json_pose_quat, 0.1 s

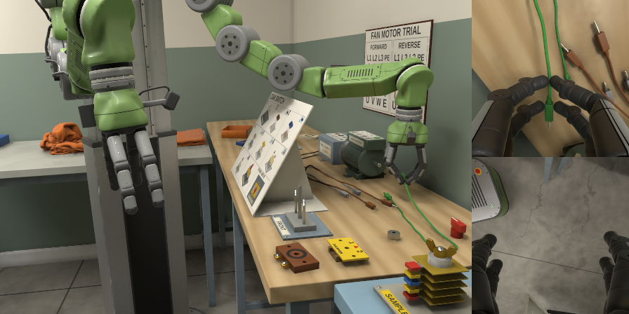R 555 -258 195, 8 6 -100, 98 -20 7, 126, tips 18 -74 147, 18 74 147, -18 74 147, -18 -74 147. L 564 451 67, -3 3 -100, -81 -59 1, 0, tips 18 6 147, 18 -10 147, -18 -15 147, -18 12 146. Base. Camera 1109 -466 381, -79 57 -24, 59 81 -4
{"right": {"position": [0.555, -0.258, 0.195], "rotation": [0.004, 0.772, 0.634, 0.049], "gripper": 0.126, "thumb": [0.018, -0.074, 0.147], "index": [0.018, 0.074, 0.147], "middle": [-0.018, 0.074, 0.147], "ring": [-0.018, -0.074, 0.147]}, "left": {"position": [0.564, 0.451, 0.067], "rotation": [0.007, -0.890, 0.455, 0.021], "gripper": 0.000, "thumb": [0.018, 0.006, 0.147], "index": [0.018, -0.010, 0.147], "middle": [-0.018, -0.015, 0.147], "ring": [-0.018, 0.012, 0.146]}, "base": [0.000, 0.000, 0.000]}

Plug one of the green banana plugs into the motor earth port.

{"right": {"position": [0.554, -0.259, 0.195]}, "left": {"position": [0.541, 0.450, 0.118], "rotation": [0.009, -0.835, 0.546, 0.065], "thumb": [0.018, 0.001, 0.147], "index": [0.018, -0.004, 0.147], "middle": [-0.018, -0.014, 0.147]}}
